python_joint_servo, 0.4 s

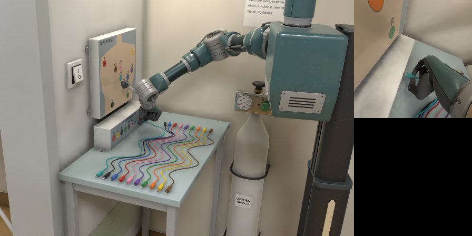R joints 71 57 -104 83 -134 81 -25, 539 -447 32, 28 -9 -95, -29 -96 1, 0, tips 17 35 106, 19 56 107, 7 45 63, -10 43 56, -22 41 51. Torso joints 749. Base. Camera 222 1074 656, 11 -93 -36, -99 -13 4
arm.servo_j([1.246, 0.988, -1.820, 1.444, -2.347, 1.422, -0.433])
arm.gripper.move(0.000)
arm.move_thumb(0.017, 0.035, 0.106)
arm.move_index(0.019, 0.056, 0.107)
arm.move_middle(0.007, 0.045, 0.063)
arm.move_ring(-0.010, 0.043, 0.056)
arm.move_little(-0.022, 0.041, 0.051)
torso.move(0.749)
base.move(0.000, 0.000, 0.000)

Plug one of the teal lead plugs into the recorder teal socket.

arm.servo_j([1.246, 0.980, -1.819, 1.429, -2.345, 1.416, -0.440])
arm.move_thumb(0.019, 0.049, 0.098)
arm.move_index(0.021, 0.042, 0.098)
arm.move_little(-0.021, 0.041, 0.052)
